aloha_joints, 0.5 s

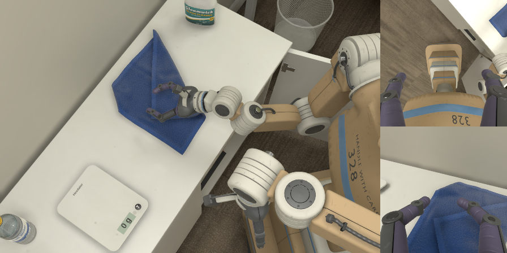R joints 10 -2 0 112 41 -50 67, 520 -411 832, 81 -40 -44, -44 -90 0, 46, tips 0 -31 146, 0 31 147. L joints 156 -19 -144 66 4 85 -46, 361 -8 1111, -7 0 -100, 0 -100 0, 126, tips 0 75 146, 0 -74 147. Torso joints 412. Camera 490 146 1996, -5 -37 -93, -98 20 -3
[2.731, -0.323, -2.506, 1.160, 0.073, 1.477, -0.795, 1.00, 0.000, 0.075, 0.146, 0.000, -0.074, 0.147, 0.172, -0.037, -0.006, 1.962, 0.711, -0.866, 1.170, 0.36, 0.000, -0.031, 0.146, 0.000, 0.031, 0.147, 0.412]

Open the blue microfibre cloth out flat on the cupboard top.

[2.731, -0.323, -2.506, 1.159, 0.073, 1.477, -0.795, 1.00, 0.000, 0.075, 0.146, 0.000, -0.074, 0.147, 0.111, 0.020, 0.125, 1.917, 0.297, -0.903, 1.449, 0.26, 0.000, -0.025, 0.146, 0.000, 0.024, 0.147, 0.412]
